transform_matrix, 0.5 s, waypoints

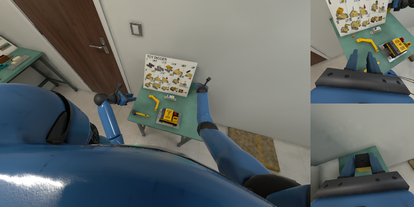R 793 -219 67, 81 -15 -57, -18 -98 0, 43. L 442 282 183, 63 -44 -64, -57 -82 0, 29. Base. Camera 94 18 805, 48 13 -87, 27 -96 0
right matrix: 0.564 -0.181 0.805 0.793 -0.105 -0.984 -0.147 -0.219 0.819 -0.001 -0.574 0.067; gripper: 0.043
left matrix: 0.528 -0.574 0.627 0.442 -0.367 -0.819 -0.441 0.282 0.766 0.003 -0.643 0.183; gripper: 0.029
base: 0.000 0.000 0.000

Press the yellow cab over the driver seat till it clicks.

right matrix: 0.565 -0.180 0.805 0.793 -0.104 -0.984 -0.147 -0.220 0.818 0.000 -0.575 0.103; gripper: 0.033
left matrix: 0.527 -0.574 0.627 0.441 -0.367 -0.819 -0.441 0.282 0.766 0.002 -0.643 0.183
